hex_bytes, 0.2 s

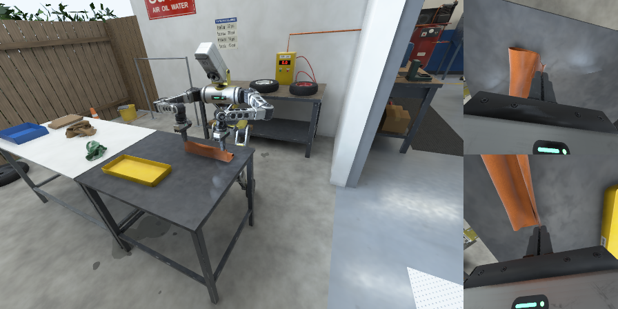R -352 587 1132, -2 100 -4, -47 -4 -88, 2. L -95 593 997, -2 100 -3, -48 -4 -88, 2. Base. Camera 701, -4 54 84, 100 7 0

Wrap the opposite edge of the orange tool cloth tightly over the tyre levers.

80466676C7BB8027FFFDB7FF68576B7C5806806F8B800800800
